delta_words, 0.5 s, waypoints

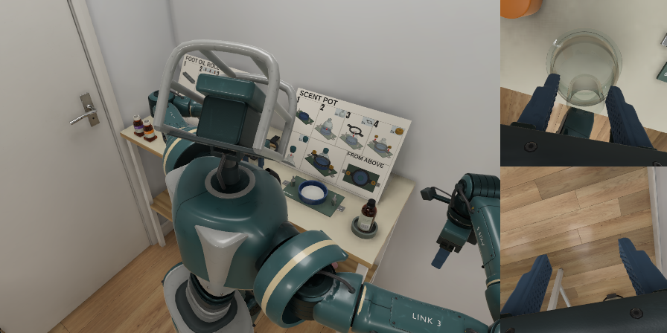R 452 684 486, 0 100 0, 64 1 76, 70. L -3 774 922, 0 100 -2, 87 -2 -50, 49. Base. Camera 855, -1 64 77, 100 2 0

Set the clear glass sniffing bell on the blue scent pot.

R near 1 L up 1 tipaway 0 close 25 B500500500
